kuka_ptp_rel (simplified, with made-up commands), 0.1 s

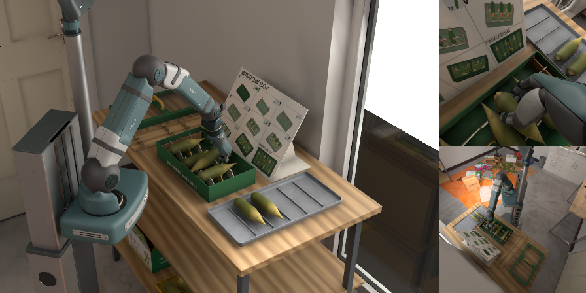R joints -62 33 105 28 95, 291 504 937, -42 49 -76, 74 -30 -60, 33, tips 17 23 124, 23 70 125, 7 71 125. Torso joints 655. Base. Camera 772 -1388 2199, -20 82 -54, 97 24 0

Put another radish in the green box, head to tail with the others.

GRIP(18.7)
SET_thumb({thumb_x -0.4, thumb_y -14.0, thumb_z 4.0})
SET_index({index_x 1.0, index_y 7.0, index_z 1.0})
SET_middle({middle_x 1.0, middle_y 7.1, middle_z 2.0})
